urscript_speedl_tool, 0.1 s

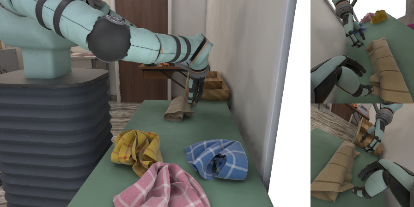R 127 229 788, -19 98 3, 52 7 85, 24, tips 13 21 104, 18 57 105, 3 58 105. L 153 227 947, -26 97 4, -25 -11 96, 33, tips 12 -17 104, 18 -62 105, 4 -62 105. Base. Camera 297, 0 29 96, 100 1 0

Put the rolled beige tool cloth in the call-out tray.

speedl(in_tool([-0.018, -0.103, -0.029, -0.14, -0.26, 0.36]), a=5) # right
rq_move(180) # right
set_thumb([0.000, 0.000, 0.000]) # right
set_index([0.000, 0.000, 0.000]) # right
set_middle([0.000, 0.000, 0.000]) # right
speedl(in_tool([0.048, -0.011, -0.024, 0.14, -0.23, -0.44]), a=5) # left
rq_move(134) # left
set_thumb([0.000, 0.009, 0.000]) # left
set_index([0.000, -0.010, 0.000]) # left
set_middle([0.000, 0.000, 0.000]) # left
set_base([0.000, 0.000, 0.00])
